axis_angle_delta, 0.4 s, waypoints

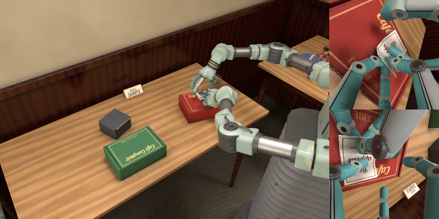R 664 -231 893, 30 47 -83, 85 26 45, 73, tips 0 -41 145, 40 23 146, -40 23 146. L 599 -213 874, 50 -55 -67, 44 -51 74, 0, tips 0 12 145, 6 -1 146, -5 0 146. Base. Camera 345 884 1796, 31 -68 -67, -91 -42 0

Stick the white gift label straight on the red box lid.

right position: -0.4 0.5 -0.6; rotation: 0.97 -0.03 -0.23 0.3; gripper: 8.2; thumb: 0.0 -1.4 0.2; index: 0.0 0.0 0.0; middle: 0.0 0.0 0.0
left position: 0.1 -0.1 0.0; rotation: -0.44 -0.84 -0.32 0.1; gripper: 0.2; thumb: 0.0 -0.7 -0.3; index: -1.4 0.5 -0.8; middle: 1.4 0.5 -0.9
base: 0.0 0.0 0.0
